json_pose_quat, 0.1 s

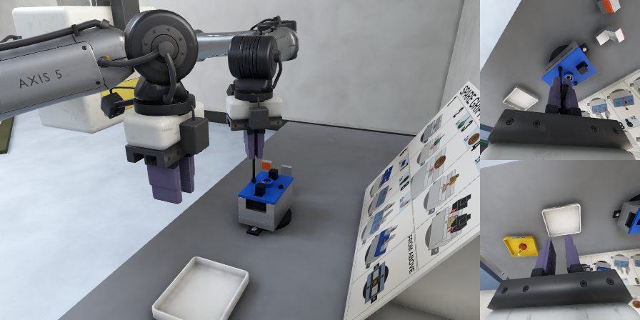R 464 -367 185, 0 0 -100, -1 100 0, 19. L 475 -117 145, 0 0 -100, 82 58 0, 5. Base. Camera 701 -684 390, -38 83 -40, 91 41 -2
{"right": {"position": [0.464, -0.367, 0.185], "rotation": [0.002, 0.006, -1.000, 0.001], "gripper": 0.019}, "left": {"position": [0.475, -0.117, 0.145], "rotation": [0.001, 0.460, 0.888, 0.001], "gripper": 0.005}, "base": [0.000, 0.000, 0.000]}

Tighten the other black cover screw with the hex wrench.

{"right": {"position": [0.463, -0.367, 0.185]}, "left": {"position": [0.475, -0.118, 0.143], "rotation": [0.001, 0.671, 0.741, 0.000], "gripper": 0.000}}
